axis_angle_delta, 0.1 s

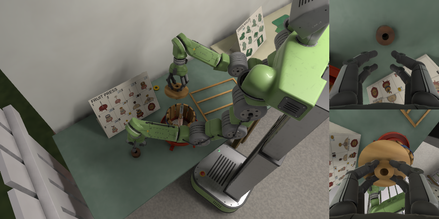R 460 115 288, -12 22 -97, -98 -17 8, 20, tips 20 -17 146, 18 19 146, -18 18 145, -18 -17 145. L 504 421 53, 18 -10 -98, 83 55 10, 30, tips 19 23 147, 18 -23 146, -18 -23 147, -18 23 147. Base. Camera 24 766 1220, 35 -44 -83, -78 -62 0

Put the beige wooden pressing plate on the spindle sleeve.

right position: -3.6 4.1 2.1; rotation: -0.51 -0.16 -0.85 10.8; gripper: 0.5; thumb: -0.1 1.4 -0.6; index: 0.0 -2.0 -0.9; middle: 0.0 -1.9 -0.8; ring: 0.0 2.0 -0.9
left position: 0.0 0.0 0.0; gripper: 3.0; index: 0.0 -0.1 0.1; middle: 0.0 0.1 0.0; ring: 0.0 0.0 0.0
base: 0.0 0.0 0.0
